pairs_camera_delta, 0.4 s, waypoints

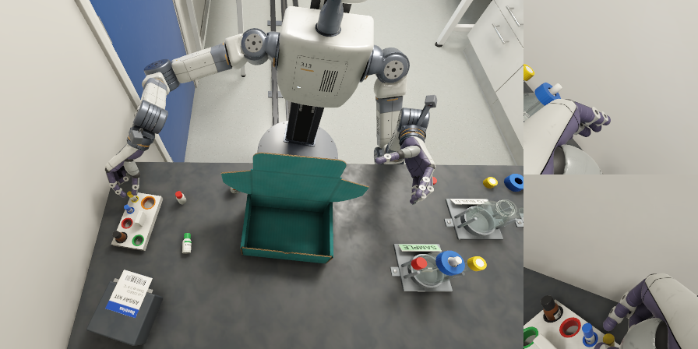R -374 49 811, 10 92 39, -98 15 -10, 6, tips 15 33 124, 16 63 125, 6 45 63, -10 42 56, -22 41 51. L 324 6 683, -81 47 -34, -58 -69 43, 96, tips 15 12 123, 21 -106 124, 4 -106 125, -13 -107 122, -28 -104 102. Base. Camera 1638, 1 -46 -89

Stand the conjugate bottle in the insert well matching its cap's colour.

R: position x=+12 y=-11 z=-31 rotation rx=-0.9 ry=-12.4 rz=-3.9 grip=+29 thumb thumb_x=+0 thumb_y=-21 thumb_z=+0 index index_x=-1 index_y=+19 index_z=+0 middle middle_x=+0 middle_y=-2 middle_z=+11 ring ring_x=+0 ring_y=-1 ring_z=+8 little little_x=+0 little_y=-1 little_z=+4 | L: position x=+0 y=+0 z=+0 | base forward=-1 left=+0 turn_left=+0.0
